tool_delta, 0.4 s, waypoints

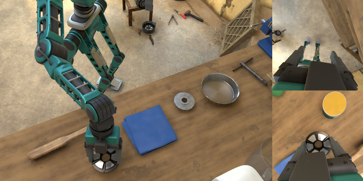R -95 737 223, -1 94 -35, -100 1 5, 80. L 73 591 831, 0 100 0, -36 0 -93, 94. Camera 802, 0 84 55, 100 -1 0

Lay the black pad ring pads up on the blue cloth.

R457441457509500476486 L500500500500500500500
